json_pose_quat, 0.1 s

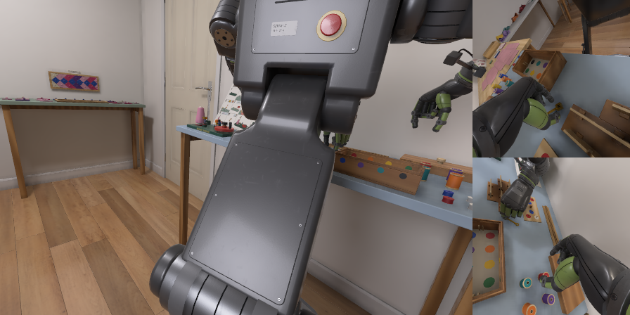R 347 -313 964, 0 0 -100, 81 58 0, 33, tips 16 14 124, 15 80 125, 6 44 74, -10 40 66, -21 40 59. L 360 -64 834, 1 0 -100, 73 68 1, 13, tips 15 -26 124, 15 -66 125, 7 -43 74, -10 -40 66, -21 -39 59. Base. Camera -509 -123 1005, 85 44 -28, 48 -87 9
{"right": {"position": [0.347, -0.313, 0.964], "rotation": [0.000, -0.457, -0.889, -0.001], "gripper": 0.033, "thumb": [0.016, 0.014, 0.124], "index": [0.015, 0.080, 0.125], "middle": [0.006, 0.044, 0.074], "ring": [-0.010, 0.040, 0.066], "little": [-0.021, 0.040, 0.059]}, "left": {"position": [0.360, -0.064, 0.834], "rotation": [0.006, 0.400, 0.917, 0.004], "gripper": 0.013, "thumb": [0.015, -0.026, 0.124], "index": [0.015, -0.066, 0.125], "middle": [0.007, -0.043, 0.074], "ring": [-0.010, -0.040, 0.066], "little": [-0.021, -0.039, 0.059]}, "base": [0.000, 0.000, 0.000]}

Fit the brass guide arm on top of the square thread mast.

{"right": {"index": [0.016, 0.080, 0.125], "middle": [0.006, 0.043, 0.074], "ring": [-0.010, 0.041, 0.065]}, "left": {"position": [0.359, -0.064, 0.831], "rotation": [0.003, 0.402, 0.916, 0.004], "thumb": [0.016, -0.026, 0.124], "index": [0.015, -0.067, 0.125], "little": [-0.021, -0.039, 0.058]}}
